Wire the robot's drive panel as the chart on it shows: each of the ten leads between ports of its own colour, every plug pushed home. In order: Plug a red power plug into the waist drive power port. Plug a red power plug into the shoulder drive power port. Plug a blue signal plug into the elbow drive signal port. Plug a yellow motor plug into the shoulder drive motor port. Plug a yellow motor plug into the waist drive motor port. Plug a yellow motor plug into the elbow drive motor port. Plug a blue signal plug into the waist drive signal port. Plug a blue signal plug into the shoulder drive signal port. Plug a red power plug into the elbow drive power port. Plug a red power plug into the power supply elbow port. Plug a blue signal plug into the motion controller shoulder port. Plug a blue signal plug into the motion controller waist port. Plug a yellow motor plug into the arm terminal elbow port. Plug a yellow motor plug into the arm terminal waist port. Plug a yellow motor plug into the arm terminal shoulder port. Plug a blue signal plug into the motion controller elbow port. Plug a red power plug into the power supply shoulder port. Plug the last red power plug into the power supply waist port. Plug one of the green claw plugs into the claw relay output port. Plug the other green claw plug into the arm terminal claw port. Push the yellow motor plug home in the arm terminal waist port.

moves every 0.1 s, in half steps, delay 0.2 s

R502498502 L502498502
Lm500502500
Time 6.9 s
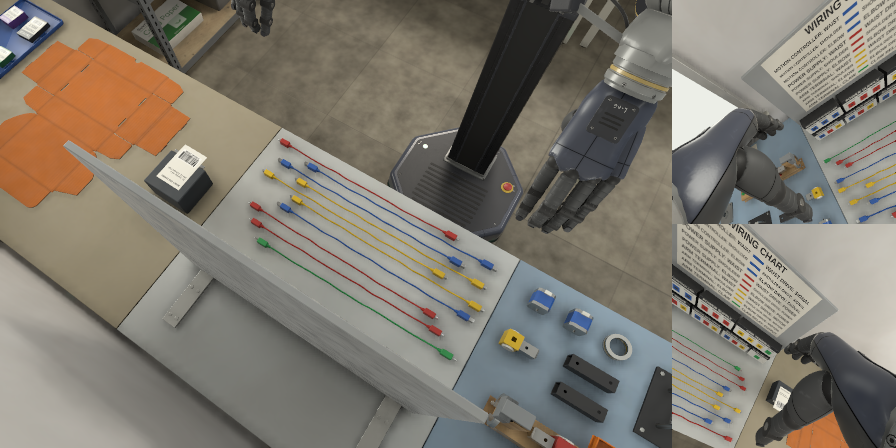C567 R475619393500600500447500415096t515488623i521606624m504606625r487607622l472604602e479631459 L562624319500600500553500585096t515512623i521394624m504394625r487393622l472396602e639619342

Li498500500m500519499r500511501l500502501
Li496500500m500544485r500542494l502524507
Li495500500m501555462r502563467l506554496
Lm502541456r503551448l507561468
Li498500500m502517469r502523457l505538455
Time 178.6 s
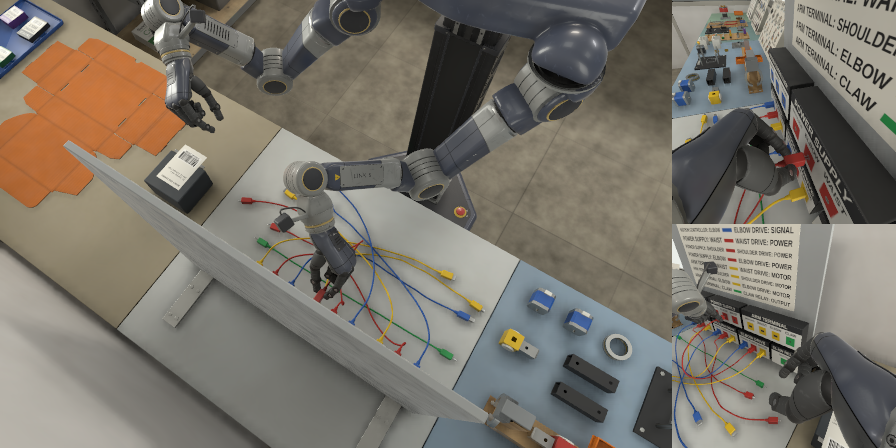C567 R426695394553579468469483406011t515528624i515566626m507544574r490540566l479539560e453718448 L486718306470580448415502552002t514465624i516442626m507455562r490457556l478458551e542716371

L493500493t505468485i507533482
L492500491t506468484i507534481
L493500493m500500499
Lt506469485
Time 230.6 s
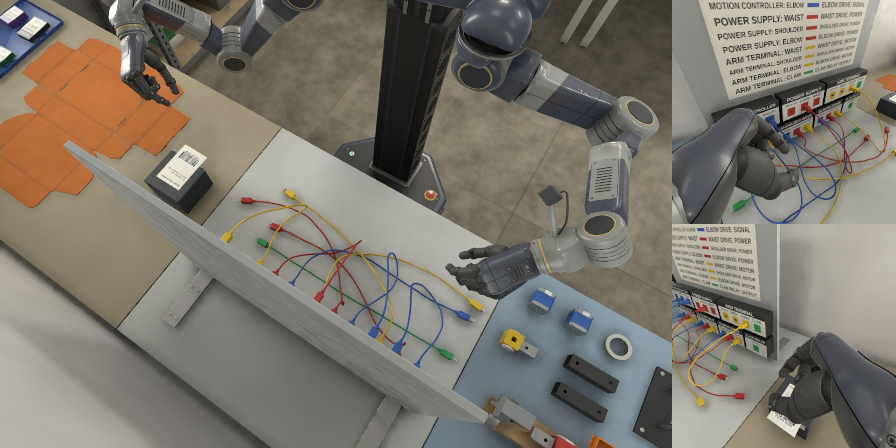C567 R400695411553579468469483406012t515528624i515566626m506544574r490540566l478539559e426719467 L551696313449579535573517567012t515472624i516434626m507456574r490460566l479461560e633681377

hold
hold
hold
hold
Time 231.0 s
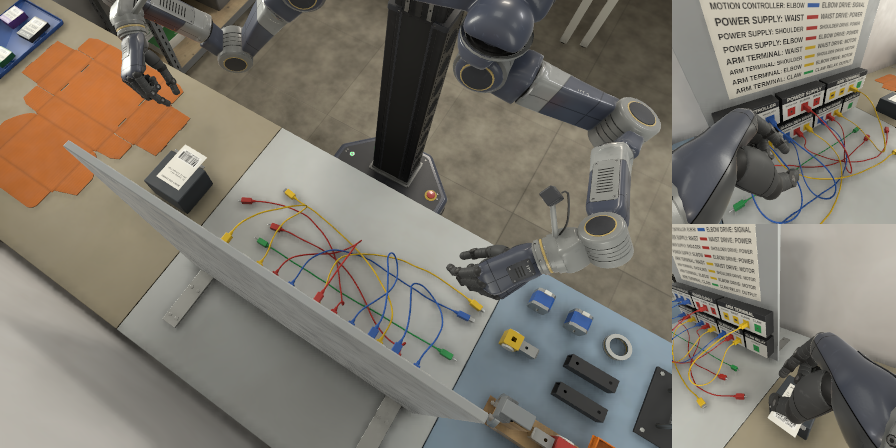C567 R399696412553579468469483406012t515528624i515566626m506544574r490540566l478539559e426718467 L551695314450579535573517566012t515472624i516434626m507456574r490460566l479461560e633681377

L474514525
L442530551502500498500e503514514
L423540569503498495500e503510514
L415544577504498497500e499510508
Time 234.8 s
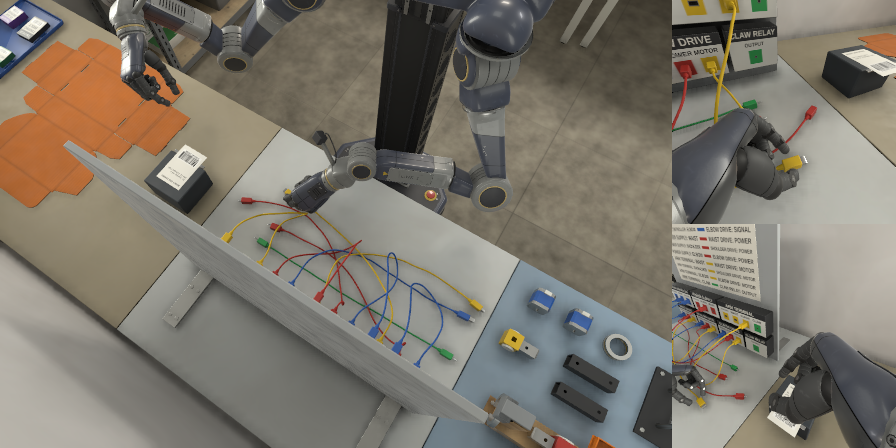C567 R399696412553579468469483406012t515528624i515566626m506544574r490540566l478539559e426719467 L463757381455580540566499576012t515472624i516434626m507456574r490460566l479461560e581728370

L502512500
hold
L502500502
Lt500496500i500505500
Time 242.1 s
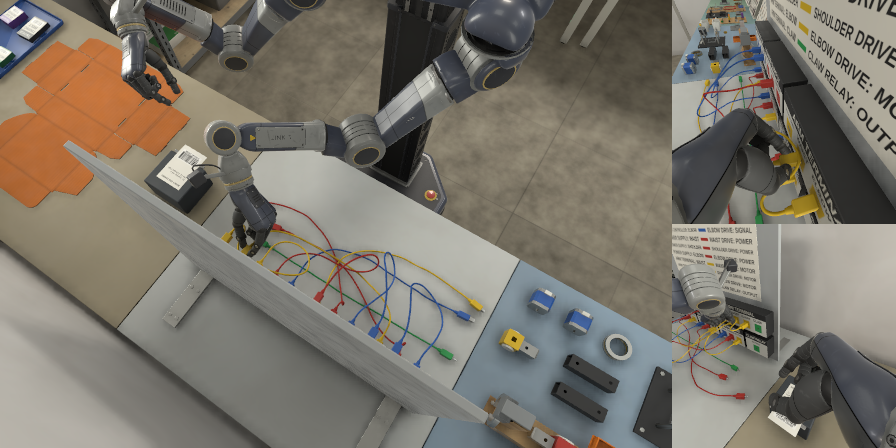C567 R399695412553579468469483406012t515528624i515566626m506544574r490540566l478539559e426718467 L444718329468581452414496551000t509462623i515439626m506455562r490457556l478458551e506705386

hold
L497502494
L503502495
L506500497t508478491i505529487m500500502r500501502l501501501
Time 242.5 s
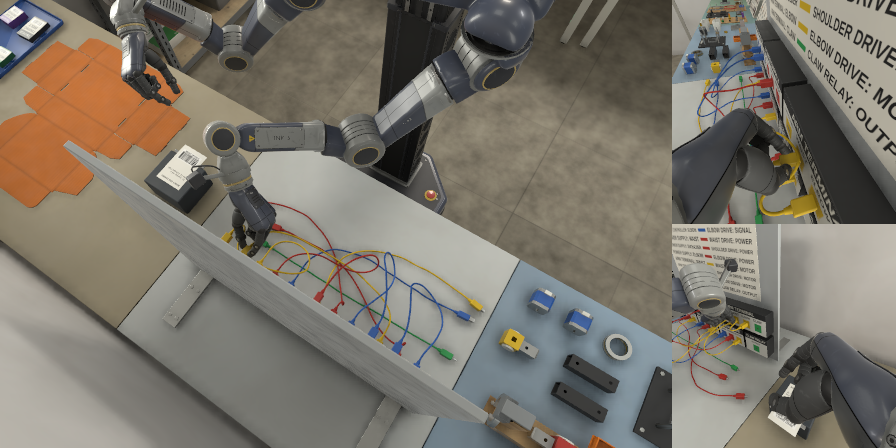C567 R399695412553579468469483406012t515528624i515566626m506544574r490540566l478539559e426718467 L444718329467581452414496551001t509463623i516439626m506455562r490457556l478458551e506705386

L506500497t506495498i501510495m500501506r500501504l501501503
Lt505507501i499497499m500503508r500503507l501502507
Lt505508501i499494499m500501508r500502508
L504496499t505508501i499493500l500501504
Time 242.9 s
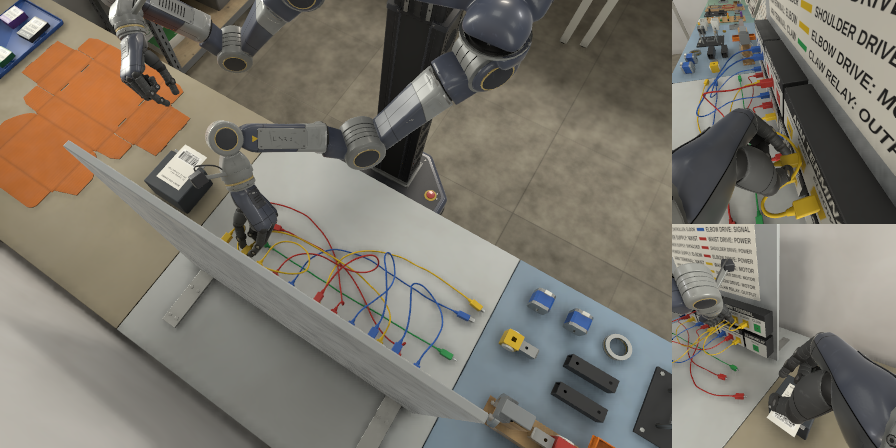C567 R399696412553579468469483406012t515528624i515566626m506544574r490540566l478539559e426718467 L445718329467581452415496552004t511466623i516439625m506456568r490459560l479460554e507707386

L507492505t504506501i500496501m500499503r500500502l500501502
L511478516t503505501m500500502r500500501
L518464529i500501500l500500501
L530444541500502500500e499506516
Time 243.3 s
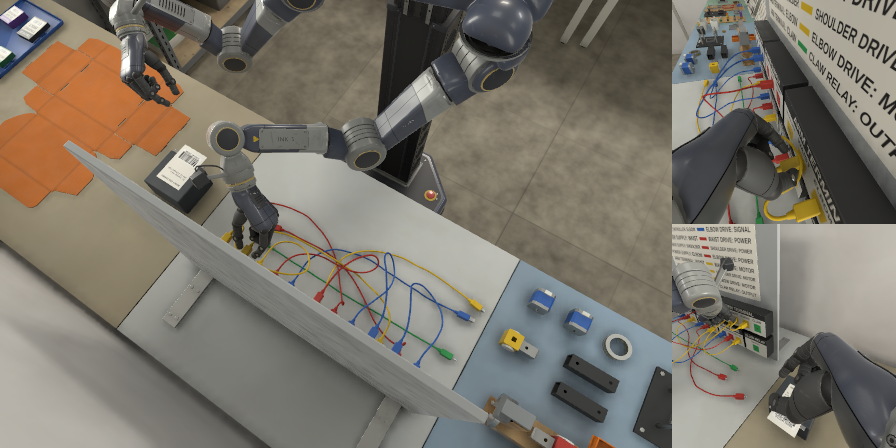C567 R399696412553579468469483406012t515528624i515566626m506544574r490540566l478539559e426719467 L446716330467581452415496552012t517472624i515433626m506456573r490460565l479461559e508707386

L541430547498506500500t500504500e496512545
L563436533498518500500t500501500e512532555
L586448515496532499500t499499500e535550546
L598470492494542499500t498497500e550560538
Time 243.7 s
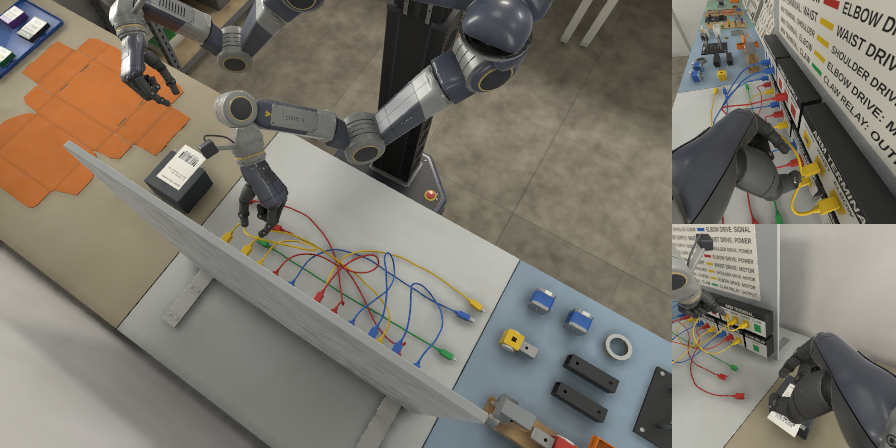C567 R399696412553579468469483406012t515528624i515566626m506544574r490540566l478539559e426719467 L454703338463581454419495558015t517476625i515434625m506457574r490460566l478461559e509711394

L601488475494546499500e560560526
L602494469494548499500e566554504
L600494469492548499500e567546488
L596496472492548499500
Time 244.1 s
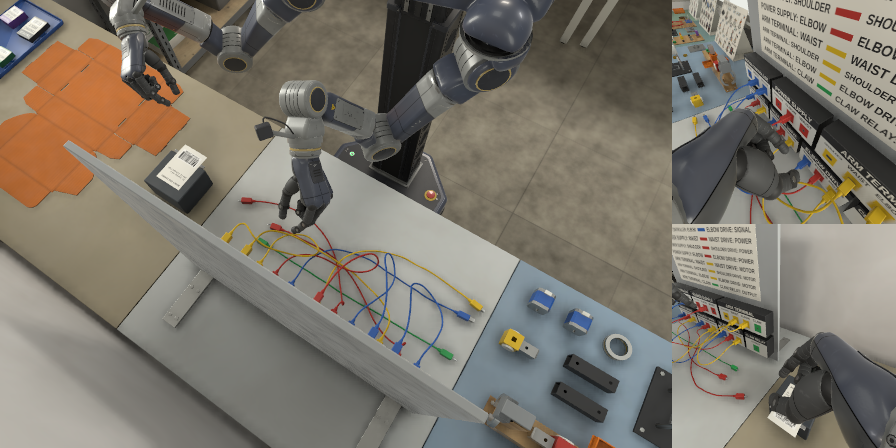C567 R399695412553579468469483406012t515528624i515566626m506544574r490540566l478539559e426718467 L475699335448579467444498583012t515473625i515434625m506457574r490460566l478461559e522724399

L596496472492550499500
L596496470492550499500
L596496470492550501500
L595496472494550501500e524498441
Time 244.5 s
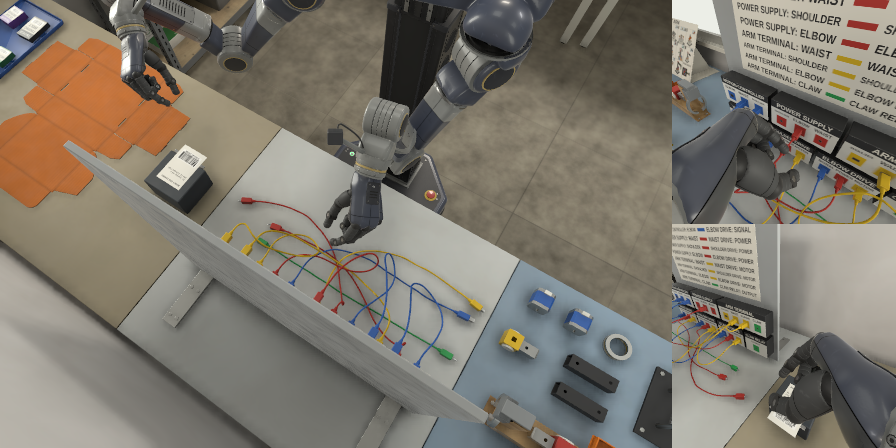C567 R399696412553579468469483406012t515528624i515566626m506544574r490540566l478539559e426718467 L499698328438577486483505599012t515473625i515434625m506457574r490460566l478461559e534730394

L591494473494550499500e515488428
L573494478494542499500
L556494484494530501500
L546496487496526501500e524490453
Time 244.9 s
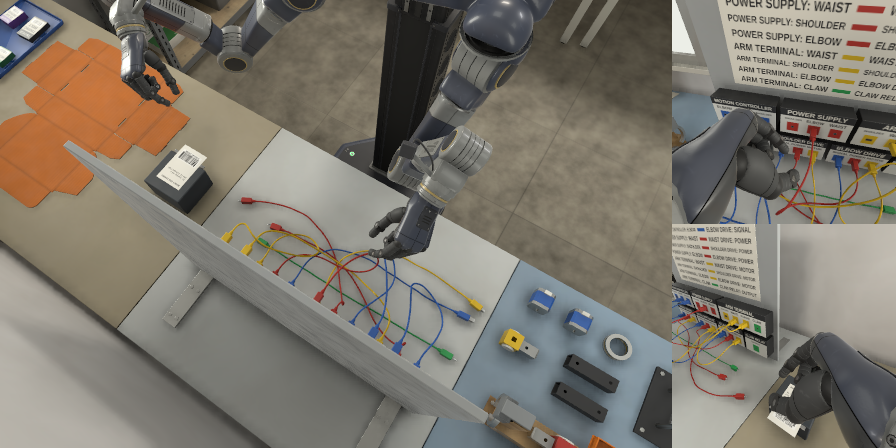C567 R399695412553579468469483406012t515528624i515566626m506544574r490540566l478539559e426718467 L515697323436577502514509599012t515473625i515434625m506457574r490460566l478461559e538728380

L546496485496526501500e562500452
L550496483496526501500e596506456
L556498484496528501500e607504462
L560498483496530501500e602496467
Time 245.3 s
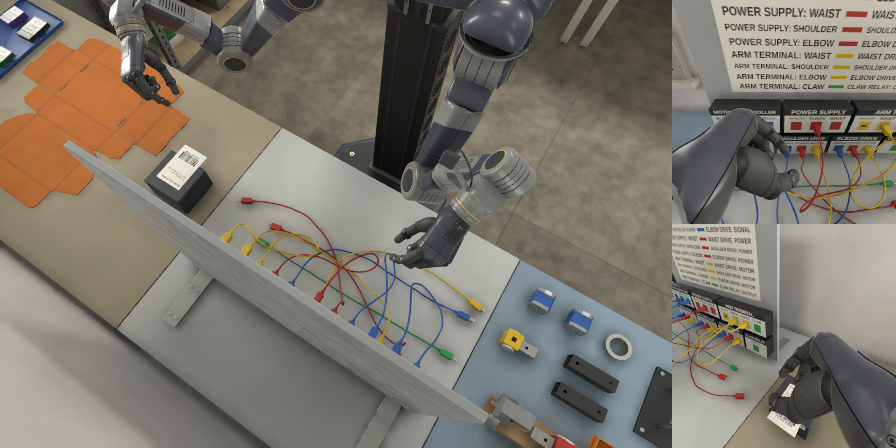C567 R399696412553579468469483406012t515528624i515566626m506544574r490540566l478539559e426718467 L527696320438578514536512592012t515473625i515434625m506457574r490460566l478461559e550728370

L569496479496536501500e606484468
L579494475494544501500e618472468
L581496475494542501500e613466475
L571496479494536501500e594462482
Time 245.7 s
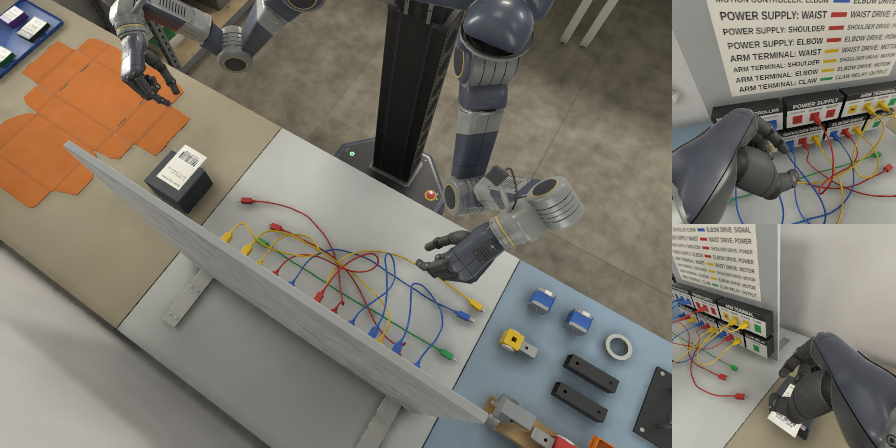C567 R399696412553579468469483406012t515528624i515566626m506544574r490540566l478539559e426718467 L543696315445578529562515577012t515473625i515434625m506457574r490460566l478461559e575724362

L546496487496524503500e561472491
L520498496
hold
hold
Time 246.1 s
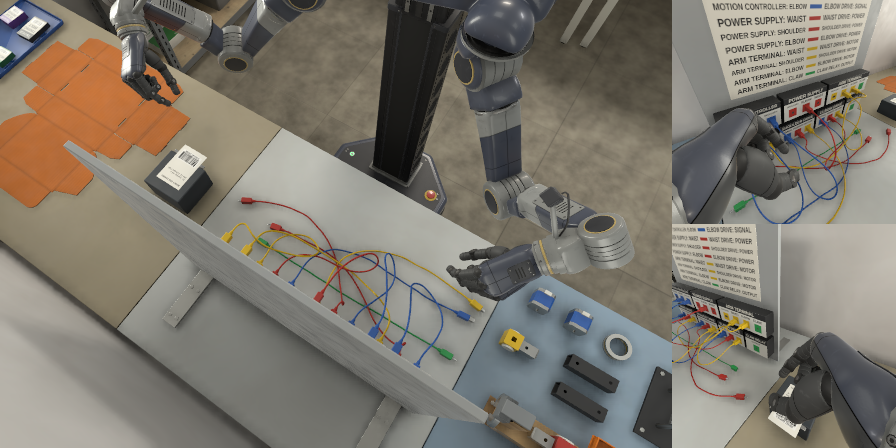C567 R399695412553579468469483406012t515528624i515566626m506544574r490540566l478539559e426719467 L551695313449578535572517567012t515473625i515434625m506457574r490460566l478461559e589718360

hold
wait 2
L501500504
hold
hold
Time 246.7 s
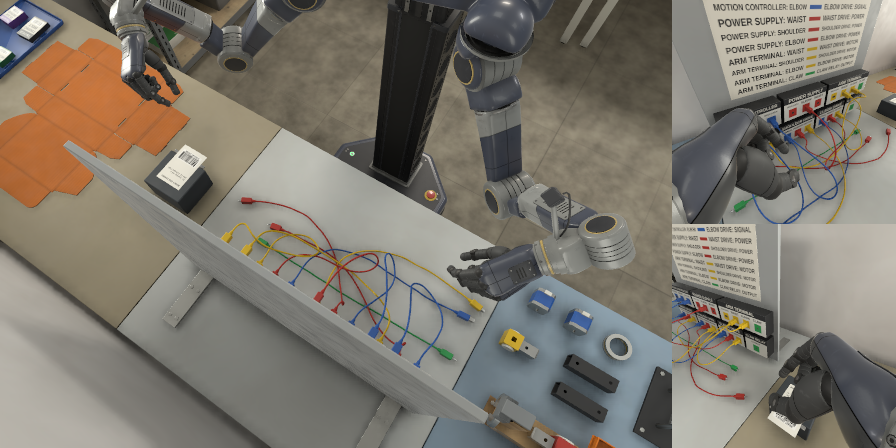C567 R399695412553579468469483406012t515528624i515566626m506544574r490540566l478539559e426719467 L551695313449578535572518567012t515473625i515434625m506457574r490460566l478461559e589719360

hold
B500503500
B500510500
B500520500
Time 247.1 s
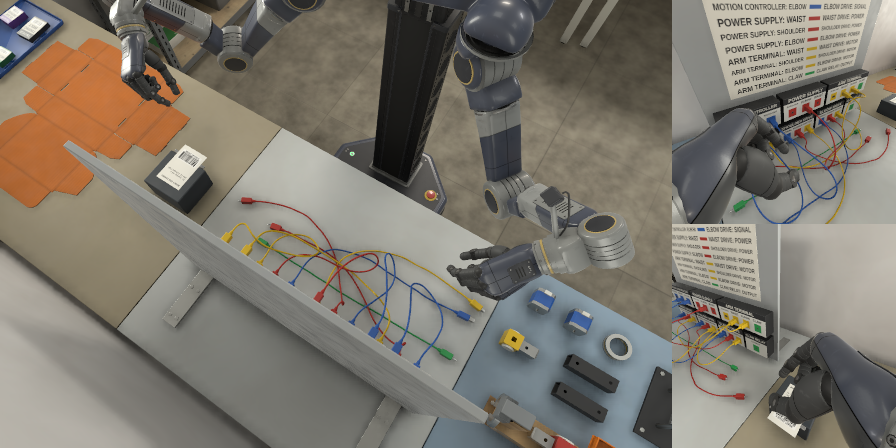C567 R399696412553579468469483406012t515528624i515566626m506544574r490540566l478539559e426719467 L551695313449579535572517567012t515473625i515434625m506457574r490460566l478461559e589719360

L508502499500500500500 B501531500
L509502496 B501540500
B501548500
B501554500
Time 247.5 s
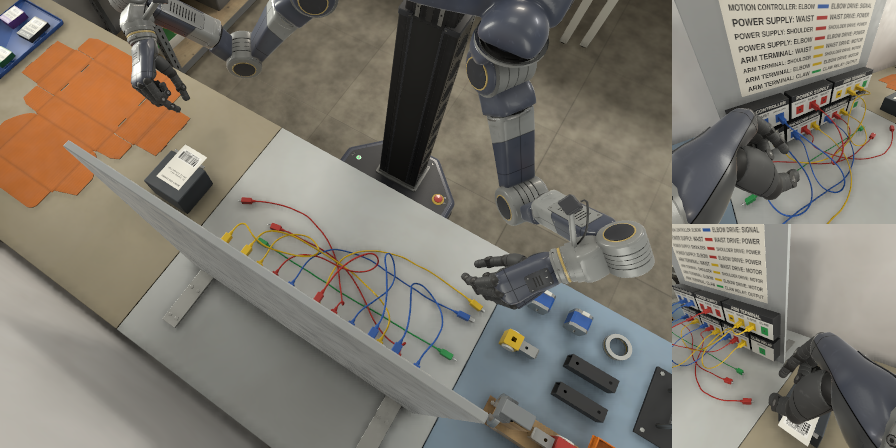C567 R410696405553579468469483406012t515528624i515566626m506544574r490540566l478539559e437719460 L562695306449579535572517567012t515473625i515434625m506457574r490460566l478461559e600719353

B501559500
B501563500
B501566499
B501566499
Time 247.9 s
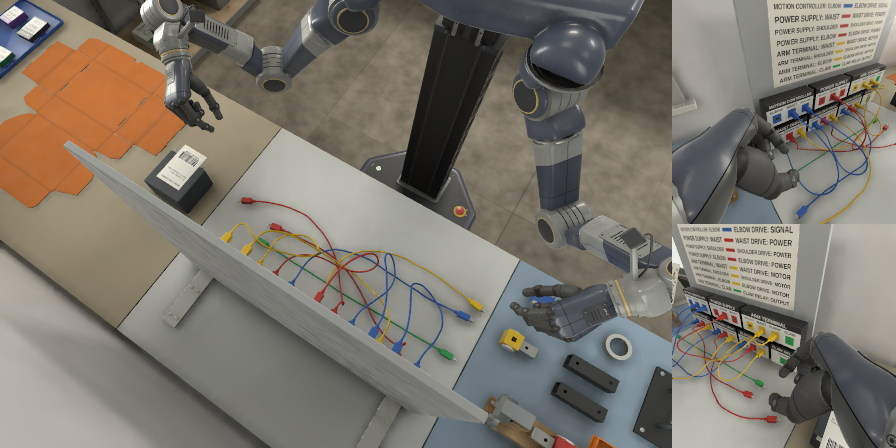C567 R432696391553579468469483406012t515528624i515566626m506544574r490540566l478539559e459719446 L583695292449579535572517567012t515473625i515434625m506457574r490460566l478461559e622719339

B501565500
B501562501
B501558500
B501552500
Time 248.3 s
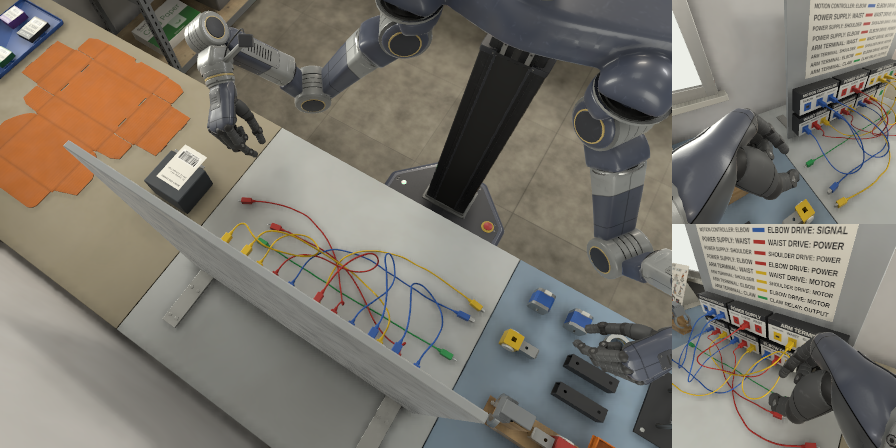C567 R456695375553579468469483406012t515528624i515566626m506544574r490540566l478539559e483719430 L608695276449579535572517567012t515473625i515434625m506457574r490460566l478461559e646719323

B500545500
B500537500
B501528500
B501519500
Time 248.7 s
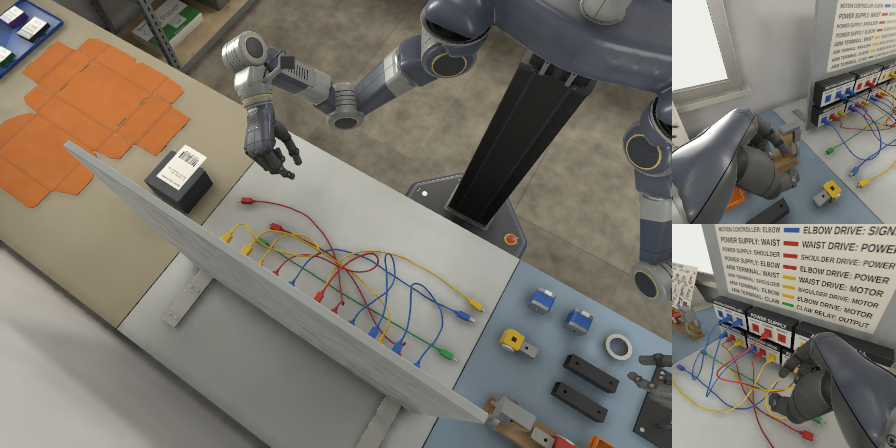C567 R474695363553579468469483406012t515528624i515566626m506544574r490540566l478539559e500719419 L626696264449578535572517567012t515473625i515434625m506457574r490460566l478461559e663719312

hold
hold
hold
hold
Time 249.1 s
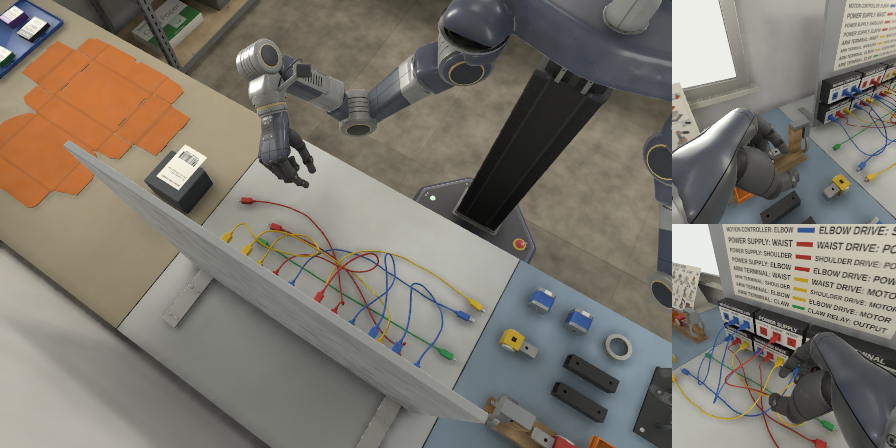C567 R478695361553579468469483406012t515528624i515566626m506544574r490540566l478539559e504718416 L629695262449579535572517567012t515473625i515434625m506457574r490460566l478461559e667719309

hold
hold
hold
hold
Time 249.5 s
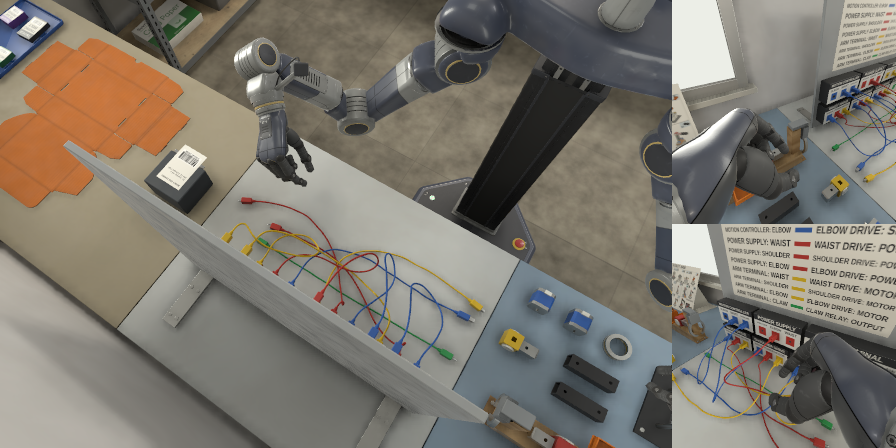C567 R477695361553579468469483406012t515528624i515566626m506544574r490540566l478539559e504719416 L629695262449579535572517567012t515473625i515434625m506457574r490460566l478461559e667719309

hold
Re499498508
Re498494531
Re497488549
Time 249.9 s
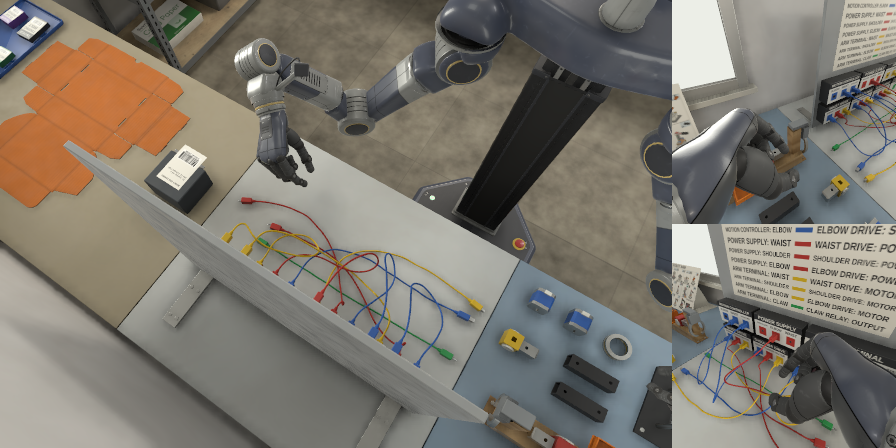C567 R477696361553579468469483406012t515528624i515566626m506544574r490540566l478539559e504718417 L629695262449579535572517567012t515473625i515434625m506457574r490460566l478461559e667719309

Re496484558
Re496480558
Re496476558
Re496472558
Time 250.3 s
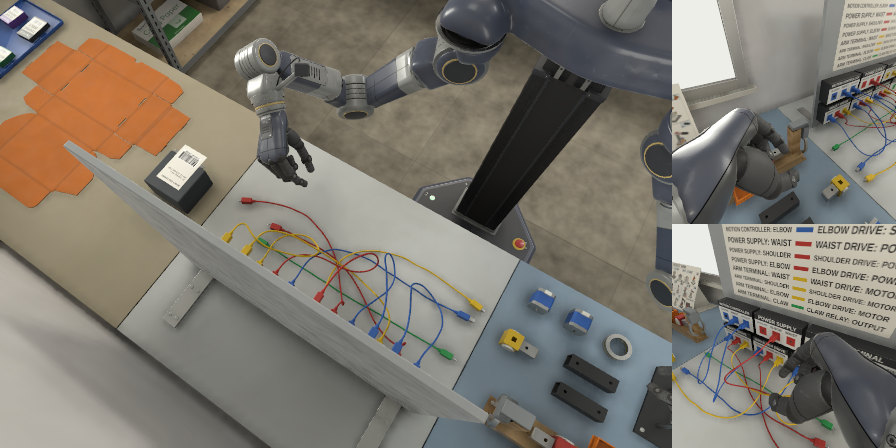C567 R477695361553579468469483406012t515528624i515566626m506544574r490540566l478539559e503715429 L629695262449579535572517567012t515473625i515434625m506457574r490460566l478461559e667719309

Re498468555
Re498462555
Re498458555
Re497454551
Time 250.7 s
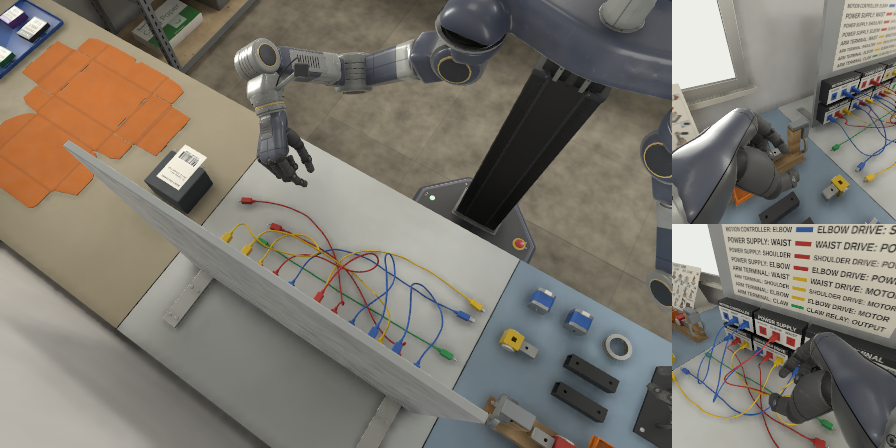C567 R477695361553579468469483406012t515528624i515566626m506544574r490540566l478539559e503708442 L629695262449579535572517567012t515473625i515434625m506457574r490460566l478461559e667718309

Re497450549
Re497452541
hold
hold
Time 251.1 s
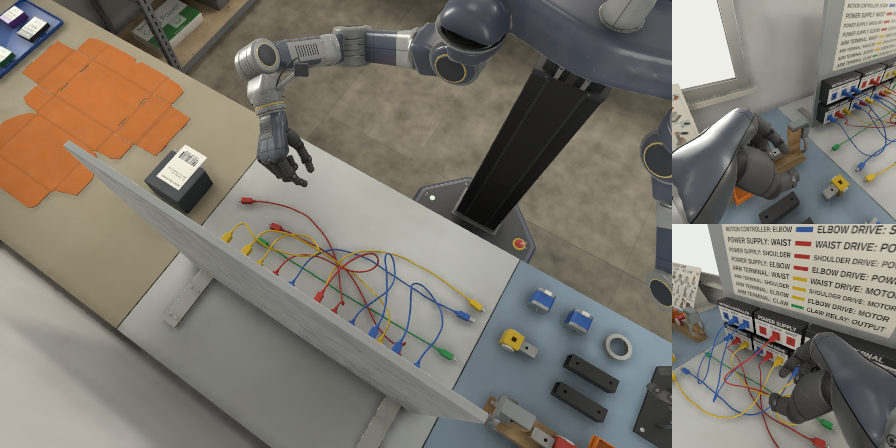C567 R477696361553579468469483406012t515528624i515566626m506544574r490540566l478539559e502697453 L629695262449579535572517567012t515473625i515434625m506457574r490460566l478461559e667719309

hold
R534514486502504500500 L469500522e507510517
R568530471502506500500 L435498547e516518532
R590538461502508498500e534536510 L416498562e521518537
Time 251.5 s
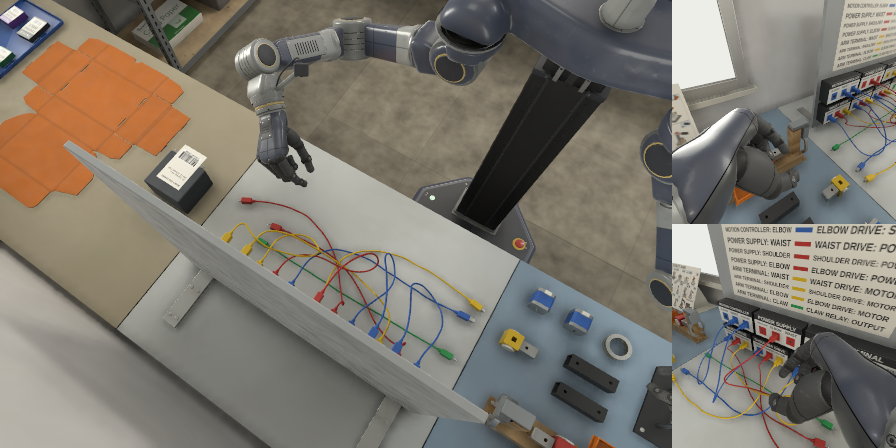C567 R480697360553579468468484407012t515528624i515566626m506544574r490540566l478539559e504698453 L626695264449579535572517567012t515473625i515434625m506457574r490460566l478461559e668719310

R601544455504510497500e536536506 L405498568e512516530
R605546452504510499500e535538500 L412498563e493516520
R605546452504510497500e529536495 L428498550
R605548452506510497500 L459500530
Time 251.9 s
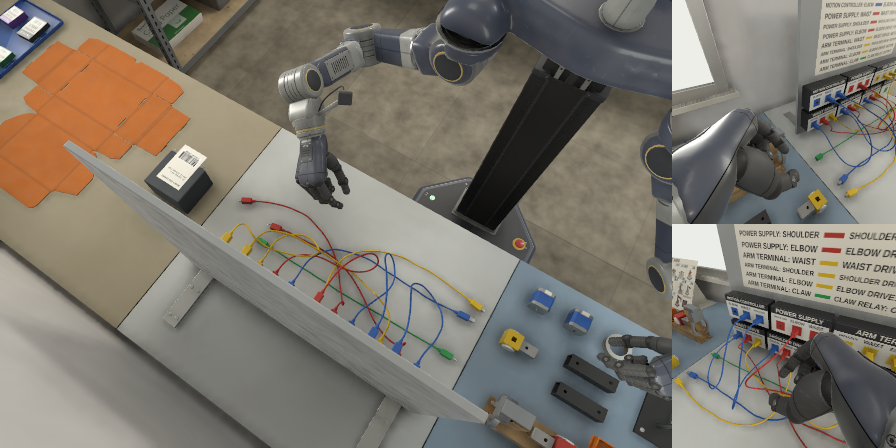C567 R501707350552579467461487409012t515528624i515566626m506544574r490540566l478539559e511706455 L606695277449579535572517567012t515473625i515434625m506457574r490460566l478461559e669723317

R605548452506512499500
R607546454504512499500
R605544454504510497500
R603546452504510497500
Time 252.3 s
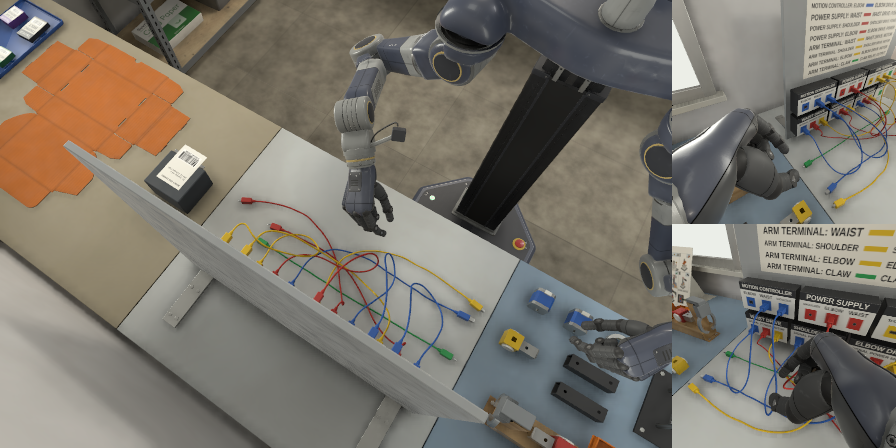C567 R525718339550579465454491412012t515528624i515566626m506544574r490540566l478539559e516715450 L601695281449579535572517567012t515473625i515434625m506457574r490460566l478461559e668724317

R603548452504510499500
R603546454504510499500
R603546454504512499500e541546433 L500498502
R603546452504512499500e540540430
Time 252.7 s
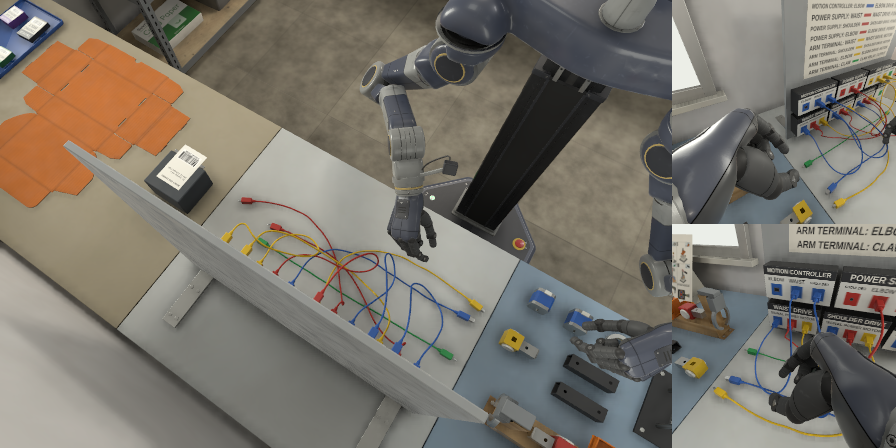C567 R548728328550579464447495415012t515528624i515566626m506544574r490540566l478539559e524727437 L601695281449579535572517567012t515473625i515434625m506457574r490460566l478461559e668724317

R601548453504510499500
R591550455504510499500
R576552459504510499500e554522453
R542552472502508500500e520508476
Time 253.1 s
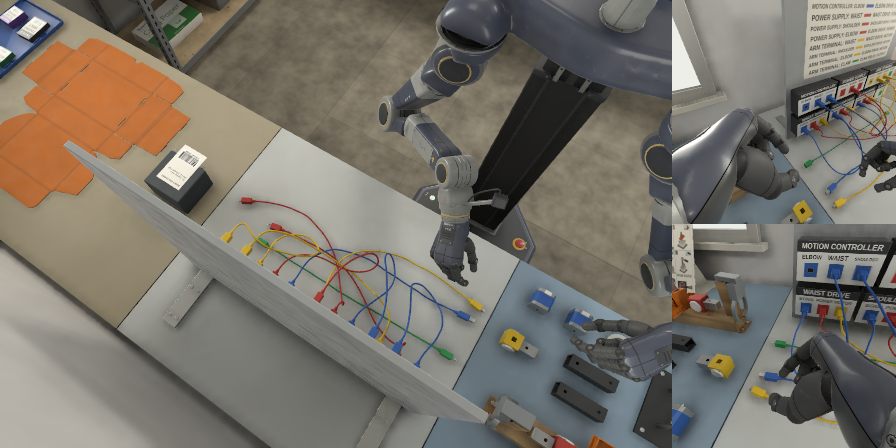C567 R573741316548580463440499420012t515528624i515566626m506544574r490540566l478539559e536735423 L601695281449579535572517567012t515473625i515434625m506457574r490460566l478461559e668724317

R507548484502506500500
R493528495
R494508501
hold
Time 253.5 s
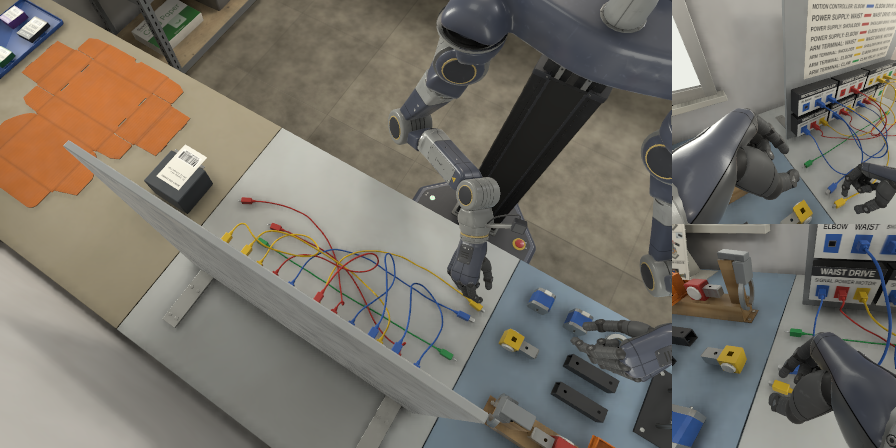C567 R576749312547580463437500422012t515528624i515566626m506544574r490540566l478539559e539736420 L601695281449579535572517567012t515473625i515434625m506457574r490460566l478461559e668724317

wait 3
R498498502
L498498502
R498498502
hold
hold
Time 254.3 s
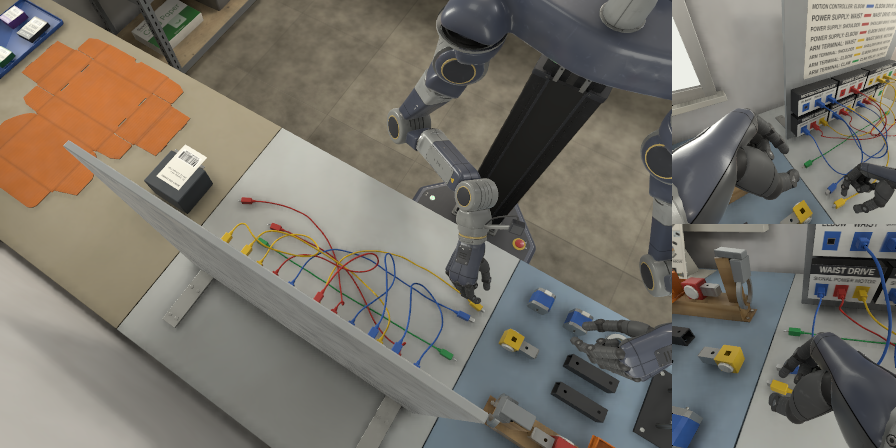C567 R575749312547580462437500422012t515528624i515566626m506544574r490540566l478539559e538736420 L601695281449579535572517567012t515473625i515434625m506457574r490460566l478461559e667724317

hold
R495514497498504500500
R490530492498508500500
R488534492500508498500
R491530494500506498500
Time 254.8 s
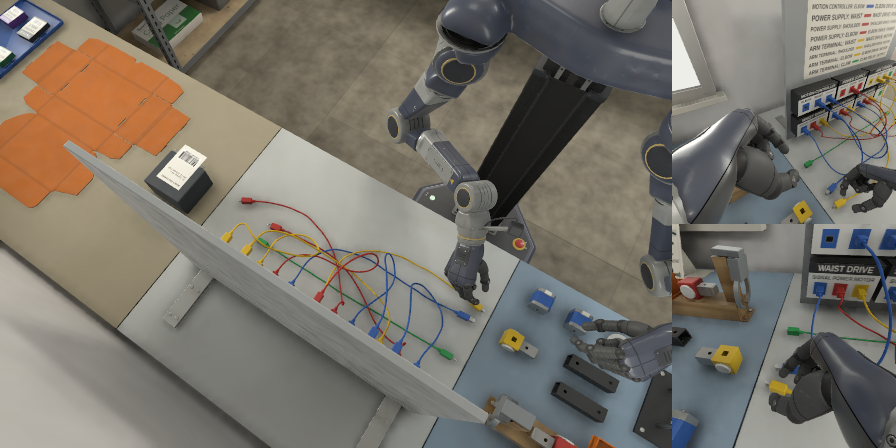C567 R574752311545580461435500424012t515528624i515566626m506544574r490540566l478539559e538736420 L601695281449579535572517567012t515473625i515434625m506457574r490460566l478461559e668724317

R495524497
R498518500
R498514502
R498510502
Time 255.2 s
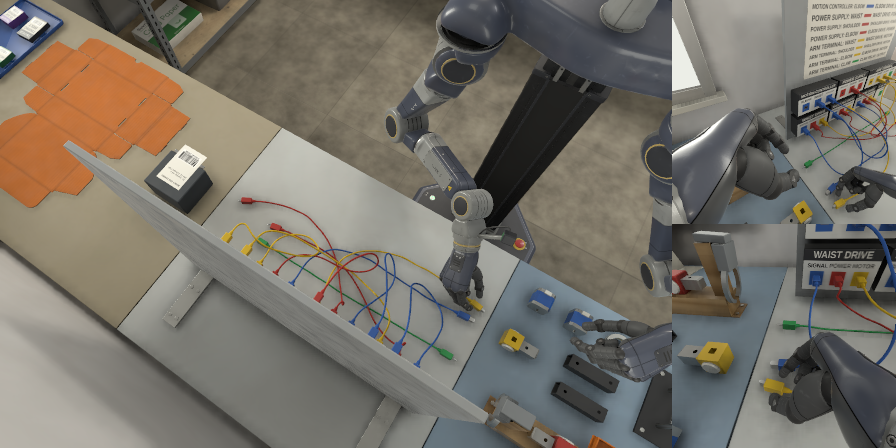C567 R573758310545580459433500426012t515528624i515566626m506544574r490540566l478539559e536736421 L601695281449579535572517567012t515473625i515434625m506457574r490460566l478461559e667724317

R500506500
hold
hold
Rt500504500i500495500
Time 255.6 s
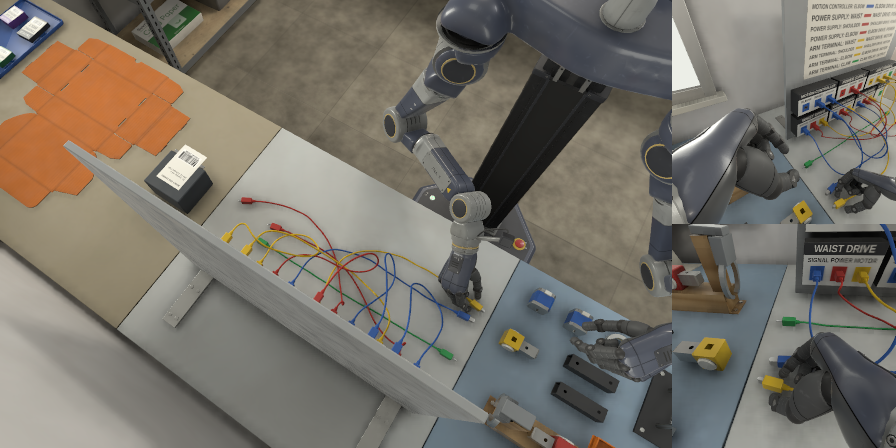C567 R573760309545580459433500426012t515528624i515566626m506544574r490540566l478539559e536735421 L601695281449579535572517567012t515473625i515434625m506457574r490460566l478461559e667724317

Rt500505500i500494500
Rt500505500i501493500
Rt500505500i501493500
Rt500504500i501493500
Rt500503499i500495498
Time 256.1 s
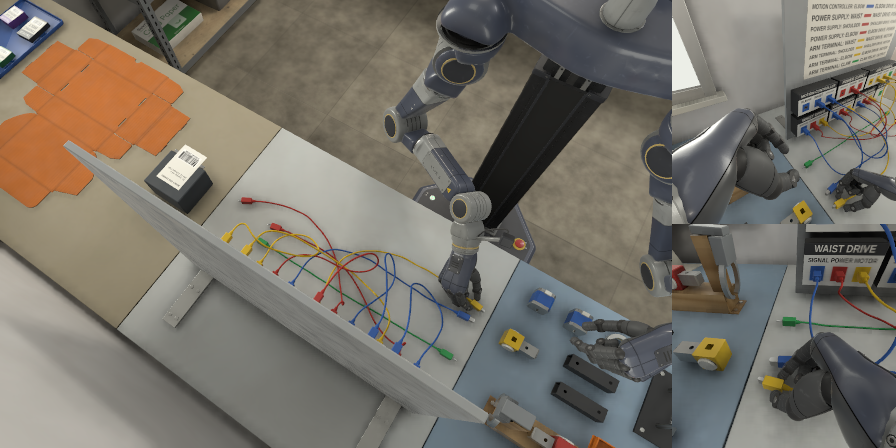C567 R573760309545580459433500426004t515532625i516560626m506544574r490540566l478539559e536735421 L601695281449579535572517567012t515473625i515434625m506457574r490460566l478461559e667724317

Rt501510497i502490496m500500498r500500498l501501499
Rt502517494i503484493m500500497r500500497l501500497
Rt502518493i503484493m500500497l501500497
R500494502t502518493i503483493m500500497r500500497l501500497
